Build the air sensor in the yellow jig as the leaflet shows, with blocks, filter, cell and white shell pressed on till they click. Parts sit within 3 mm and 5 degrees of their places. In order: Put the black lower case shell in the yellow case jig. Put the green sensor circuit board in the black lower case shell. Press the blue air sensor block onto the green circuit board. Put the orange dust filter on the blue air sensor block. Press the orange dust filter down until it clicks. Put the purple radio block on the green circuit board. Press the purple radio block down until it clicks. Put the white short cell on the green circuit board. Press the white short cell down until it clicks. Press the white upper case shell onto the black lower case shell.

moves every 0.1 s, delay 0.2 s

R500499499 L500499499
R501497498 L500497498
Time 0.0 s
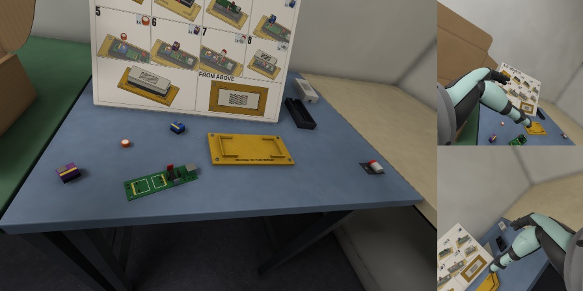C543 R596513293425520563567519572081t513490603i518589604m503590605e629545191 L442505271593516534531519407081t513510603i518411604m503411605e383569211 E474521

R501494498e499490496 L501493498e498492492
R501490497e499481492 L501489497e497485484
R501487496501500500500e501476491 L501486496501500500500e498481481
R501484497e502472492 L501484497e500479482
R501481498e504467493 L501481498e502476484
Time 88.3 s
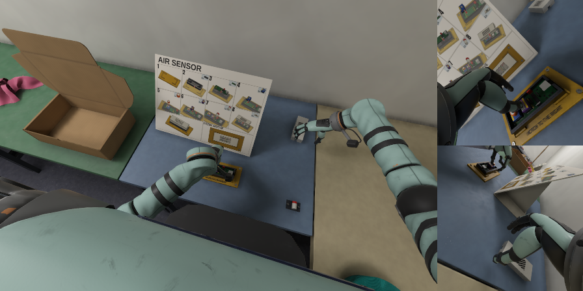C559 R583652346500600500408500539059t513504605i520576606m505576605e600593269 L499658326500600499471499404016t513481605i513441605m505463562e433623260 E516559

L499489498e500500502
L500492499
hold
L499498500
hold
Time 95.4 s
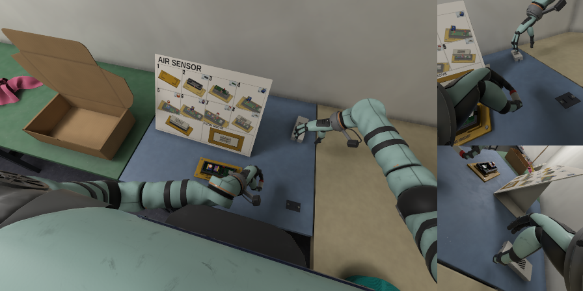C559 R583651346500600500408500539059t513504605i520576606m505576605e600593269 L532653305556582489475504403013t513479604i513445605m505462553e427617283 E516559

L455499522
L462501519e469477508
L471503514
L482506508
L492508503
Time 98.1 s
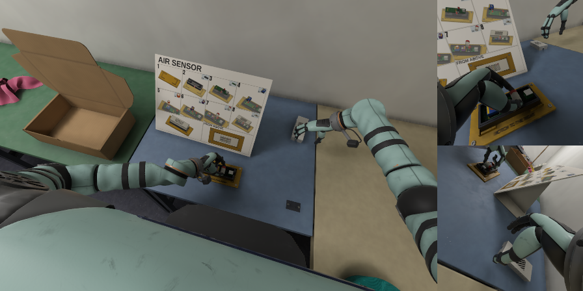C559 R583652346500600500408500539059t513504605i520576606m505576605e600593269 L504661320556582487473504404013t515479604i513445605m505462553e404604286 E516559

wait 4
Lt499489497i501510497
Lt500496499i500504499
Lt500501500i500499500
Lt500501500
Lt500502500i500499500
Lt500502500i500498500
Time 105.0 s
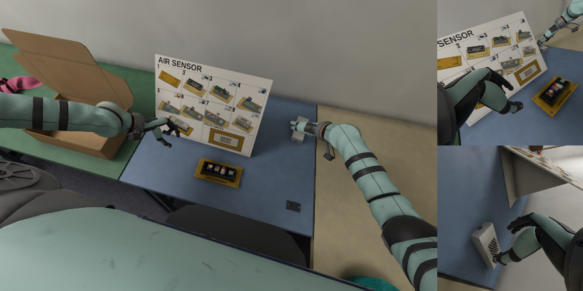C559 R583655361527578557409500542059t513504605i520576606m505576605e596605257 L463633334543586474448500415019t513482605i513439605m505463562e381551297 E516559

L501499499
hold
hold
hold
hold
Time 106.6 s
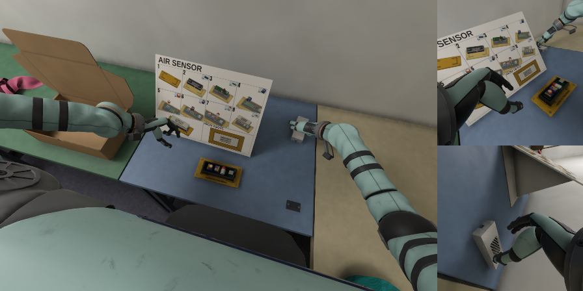C559 R584658363527578557409500542059t513504605i520576606m505576605e594604260 L463633334543586474448500415019t513482605i513439605m505463562e381552297 E516559

R504508506
R502504502
R501501500
hold
hold
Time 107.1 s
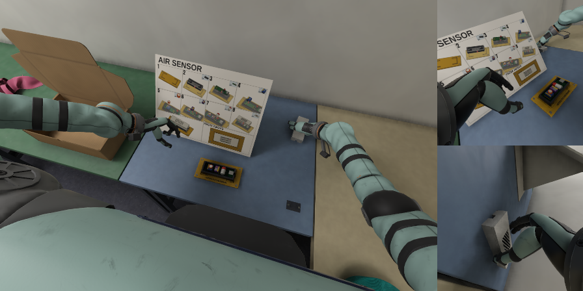C559 R587666368527578557409500542059t513504605i520576606m505576605e588601269 L463633334543586474448500415019t513482605i513439605m505463562e381552296 E516559

hold
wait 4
Rt500503500i500496500m500495500
R501498499
Rm500495500
Rt500502500i500496500m500495500
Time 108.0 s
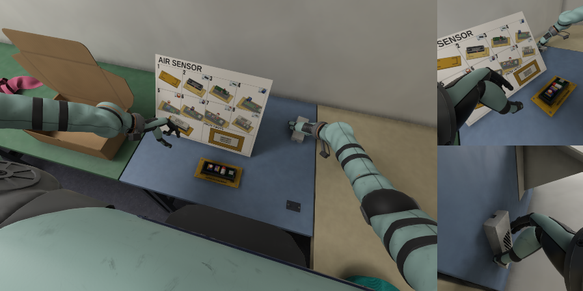C559 R587666369527578557409500542058t513504605i520575606m505575605e587601270 L463633334543586474448500415019t513482605i513439605m505463562e381552297 E516559

Rt500503500i500496500m500495500
Ri500496500m500495500
Ri500496500m500495500
Rt500503500i500495500m500495500
Rt500499500i500495500m500499500
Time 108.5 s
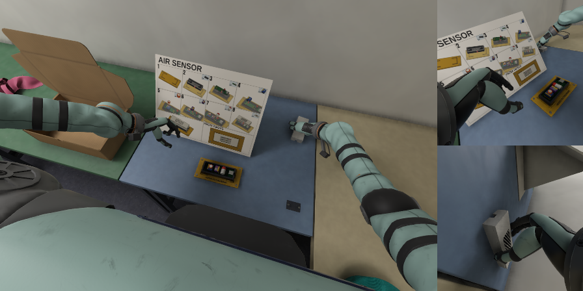C559 R587666369527578557409500542047t513508605i520568606m505566605e587601270 L463633334543586474448500415019t513482605i513439605m505463562e381552296 E516559

Rt500498500i500494500
Rt500500499i500499500m500498500
Rt501514499i500495499m500493498
Rt502527495i499490497m500488496
Rt502534492i499485496m500485494
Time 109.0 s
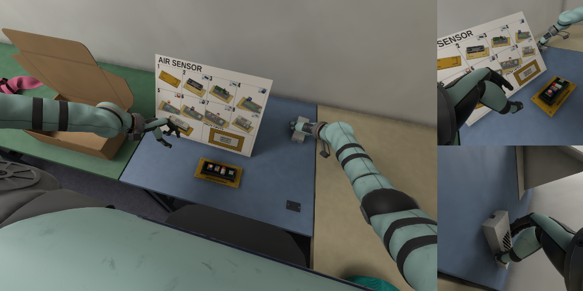C559 R587666369527578557409500542044t513506605i520563606m505564606e587601270 L463633334543586474448500415019t513482605i513439605m505463562e381552297 E516559

hold
Rt502534491i498483496m499482494
hold
hold
hold
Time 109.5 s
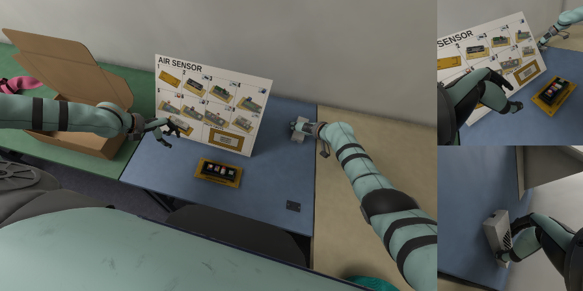C559 R587666369527578557409500542040t513510605i520562605m506562605e587601270 L463633334543586474448500415019t513482605i513439605m505463562e381552296 E516559

R501491498
R500482497
R497472492500498500500
R494466483500495500500
R488475468500487500500
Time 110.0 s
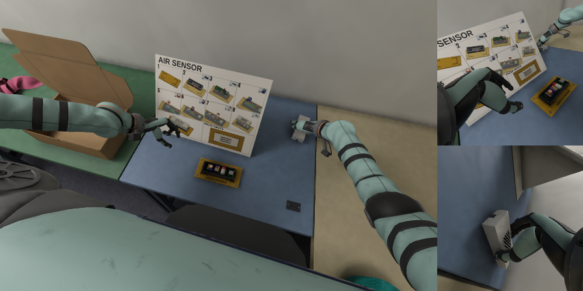C559 R587662368527578557409500542039t513510605i520562605m505562605e590601267 L463633334543586474448500415019t513482605i513439605m505463562e381552296 E516559

R482488455500480500500
R480495450500478501500
R479498449500477501500
R479500449500477501500
R479500450500478501500
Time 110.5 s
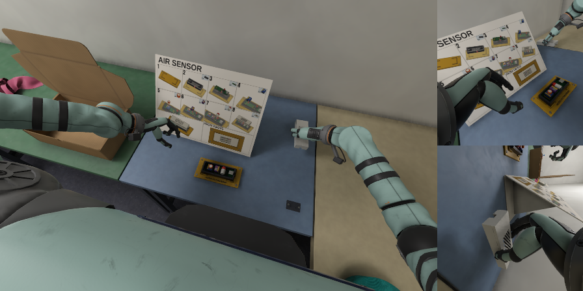C559 R579652351512578562402501518039t513510605i520562605m505561605e602605250 L463633334543586474448500415019t513482605i513439605m505463562e381552297 E516559

R479499451500478501500
R479499451500477500500
R477499452500476500500
R473499456499476501500
R463500472499476501500
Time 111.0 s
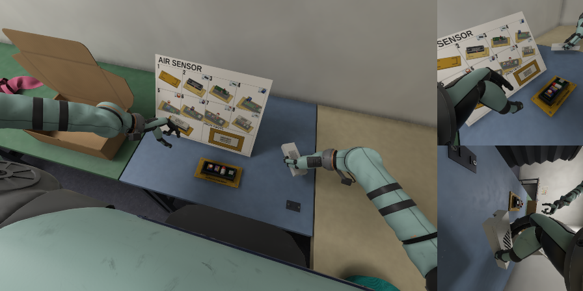C559 R566652323486577562403501476039t513510605i520562605m505561605e609605234 L463633334543586474448500415019t513482605i513439605m505463562e381552297 E516559

R453499490500475501500
R449498502500476500500
R448499509499477500500
R448498510499478500500
R448498510500479500500
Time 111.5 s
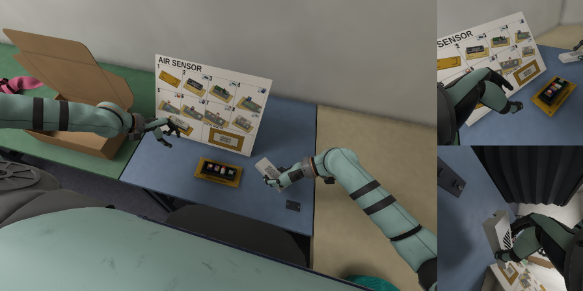C559 R543652312460578549423501436039t513510605i520562605m505561605e605606242 L463633334543586474448500415019t513482605i513439605m505463562e381552297 E516559

R448498509500479500500
R449498509500479500500
R455498509500480500500
R462500507500482500500
R475502504501489500500
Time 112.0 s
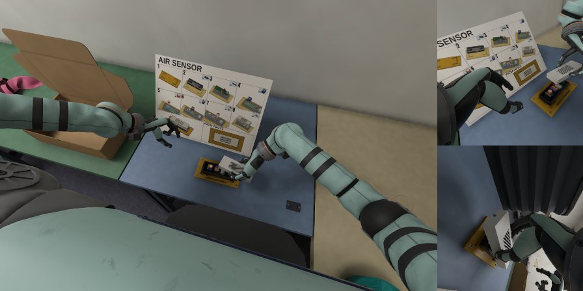C559 R514653317444578527456500410039t513510605i520562605m505561605e585604267 L463633334543586474448500415019t513482605i513439605m505463562e381552297 E516559

R487503501501496500500
R495504499 L502498498
R500503499
hold
hold
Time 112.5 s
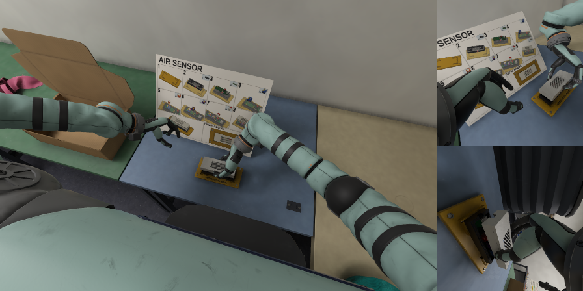C559 R501655319440578517474500403039t513510605i520562605m505561605e570601276 L464633334543586474448500415019t513482605i513439605m505463562e382552296 E516559

hold
hold
R501499499
hold
hold
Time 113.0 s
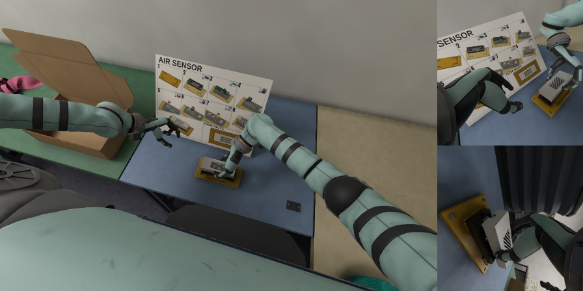C559 R501655319440578517474501404039t513510605i520562605m505561605e570601277 L463633334543586474448500415019t513482605i513439605m505463562e382552297 E516559

hold
R501500499
R501502499
R501503499
R501504499501500501500
R501503499
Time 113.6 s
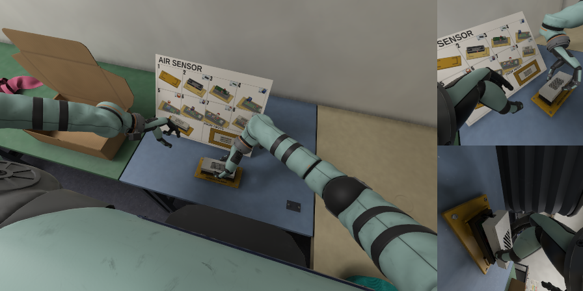C559 R501656319440578517474501404039t513510605i520562605m505561605e569601277 L463633334543586474448500415019t513482605i513439605m505463562e381552297 E516559

R501503499
R501502498
R501502498
R501501499
R501501499
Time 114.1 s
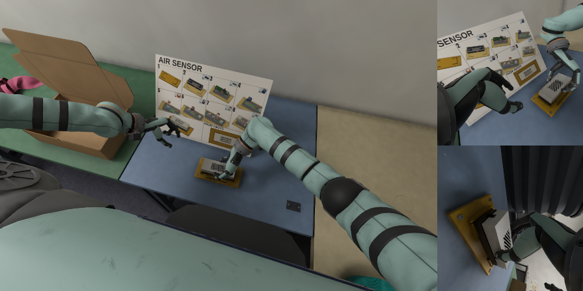C559 R501659319439577518474501404039t513510605i520562605m505561605e568602276 L463633334543586474448500415019t513482605i513439605m505463562e382552297 E516559

hold
hold
R500499499
hold
R501499499
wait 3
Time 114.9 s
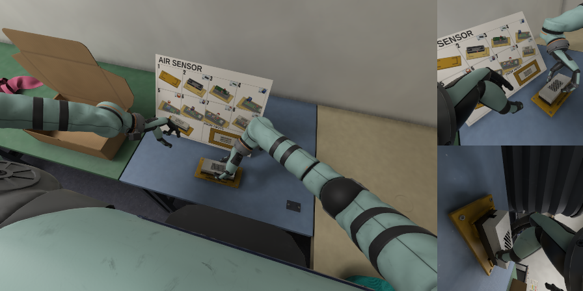C559 R501659319439577518473501404039t512510605i519562605m505562605e568602276 L464633334543586474448500415019t513482605i513439605m505463562e382552297 E516559

R500499498500502500500
R500500498500503500500
R500500499500500500500
R501499499500497500500
hold
R500500499500500500500
